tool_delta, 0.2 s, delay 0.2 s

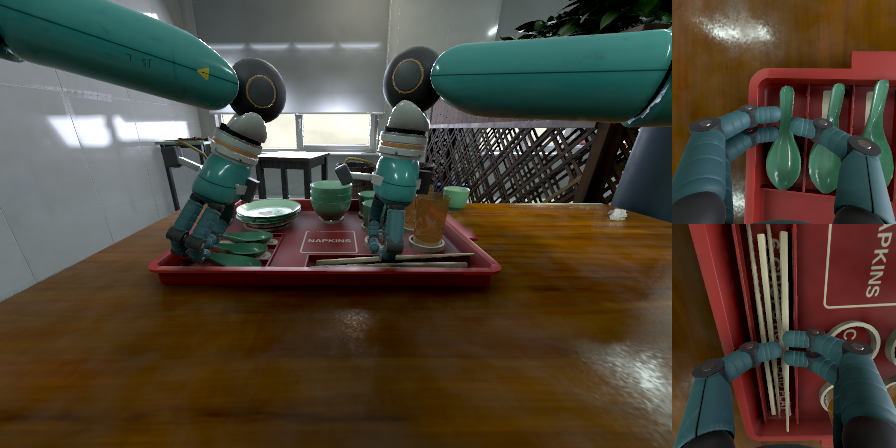R 70 182 346, -10 100 0, 1 0 100, 1, tips 0 -11 129, 12 7 130, -12 7 130. L -198 169 329, -42 90 -10, 1 12 99, 9, tips 0 15 129, 12 -11 131, -12 -12 131. Base. Head 0 21. Camera 954, 0 35 94, 100 0 0

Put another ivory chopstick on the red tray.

R501500494500500500512t500495500i500507500m500508500 L502499496500500500510t500504500i500494500m500494500 B500500500 E500500
